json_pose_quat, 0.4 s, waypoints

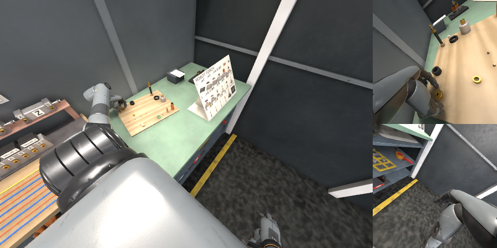R 293 -197 749, 1 1 -100, 100 0 1, 96, tips 17 -13 122, 29 106 123, 6 107 125, -18 107 121. L 302 814 832, -1 1 -100, -91 -41 0, 23, tips 16 -20 124, 26 -73 125, 6 -44 75, -13 -40 67. Base. Head 40 52. Camera 108 49 1459, 48 40 -78, 64 -77 0
{"right": {"position": [0.293, -0.197, 0.749], "rotation": [0.000, 0.707, 0.707, 0.005], "gripper": 0.096, "thumb": [0.017, -0.013, 0.122], "index": [0.029, 0.106, 0.123], "middle": [0.006, 0.107, 0.125], "ring": [-0.018, 0.107, 0.121]}, "left": {"position": [0.302, 0.814, 0.832], "rotation": [0.003, -0.840, 0.542, 0.005], "gripper": 0.023, "thumb": [0.016, -0.020, 0.124], "index": [0.026, -0.073, 0.125], "middle": [0.006, -0.044, 0.075], "ring": [-0.013, -0.040, 0.067]}, "base": [0.000, 0.000, 0.000], "head": [0.698, 0.900]}

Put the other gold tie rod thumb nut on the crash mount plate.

{"right": {"index": [0.029, 0.106, 0.124]}, "left": {"position": [0.303, 0.815, 0.828], "rotation": [0.002, -0.841, 0.542, 0.005], "gripper": 0.014, "thumb": [0.018, -0.023, 0.124], "index": [0.026, -0.068, 0.125], "middle": [0.006, -0.043, 0.075], "ring": [-0.013, -0.041, 0.067]}}
